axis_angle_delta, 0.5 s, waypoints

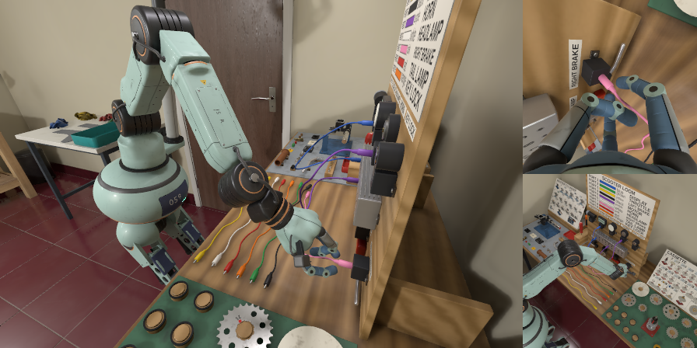R 657 -187 913, 71 19 -68, -71 20 -68, 29, tips 0 29 102, 17 9 146, -17 10 146. Base. Camera 658 -554 1305, -35 80 -48, 92 38 -4

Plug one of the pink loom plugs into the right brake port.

position: -0.2 -0.2 0.2; gripper: 2.8; thumb: 0.0 0.0 0.0; index: 0.0 0.0 0.0; middle: 0.0 0.0 0.0
base: 0.0 0.0 0.0
